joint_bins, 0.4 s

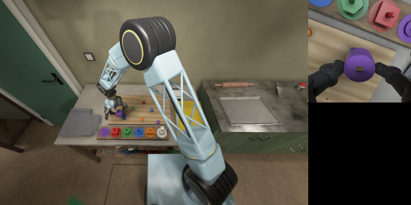R joints -37 39 12 103 -12 39 -51, 522 480 173, 0 -1 -100, -30 95 -1, 49, tips 0 -37 175, 30 95 176, 0 35 178, -30 95 176. Torso joints 629. Base. Camera 15 204 924, 62 0 -78, 0 -100 0

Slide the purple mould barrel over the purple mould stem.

97 134 125 116 132 133 159 58 128 128 128 128 128 128 128 128 128 128 128 128 128 128 128 128
